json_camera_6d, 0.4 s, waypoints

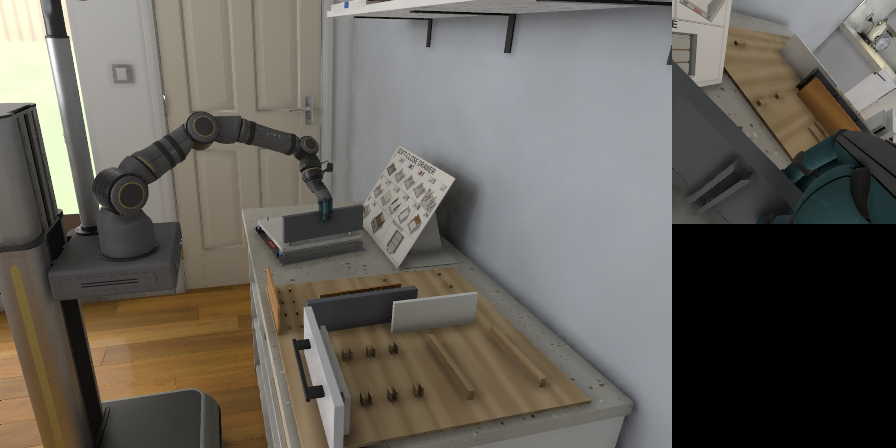R -35 -18 1417, 0 93 38, 43 34 -84, 11, tips 12 27 104, 18 50 105, 3 51 105. Base. Camera 627, 2 -93 -37
{"arm": {"position": [-0.035, -0.018, 1.417], "rotation": [0.905, -0.163, 0.393, 0.425, 0.339, -0.839], "gripper": 0.011, "thumb": [0.012, 0.027, 0.104], "index": [0.018, 0.050, 0.105], "middle": [0.003, 0.051, 0.105]}, "base": [0.000, 0.000, 0.000]}

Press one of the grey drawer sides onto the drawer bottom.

{"arm": {"position": [-0.035, -0.015, 1.419], "rotation": [0.905, -0.162, 0.393, 0.425, 0.339, -0.839], "gripper": 0.000, "thumb": [0.014, 0.044, 0.098], "index": [0.017, 0.040, 0.102], "middle": [0.004, 0.044, 0.102]}, "base": [0.001, 0.001, 0.000]}
